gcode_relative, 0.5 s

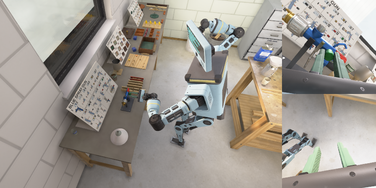R 268 -416 1162, 26 21 -94, 65 -76 1, 40. L 583 295 956, 96 27 0, 23 -84 49, 21. Base. Camera 120 1017 2079, 27 -54 -79, -89 -45 1

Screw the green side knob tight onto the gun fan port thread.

T2 G91 G1 X0.0 Y0.5 Z0.6 A48.4 B11.3 C5.6 S13.4
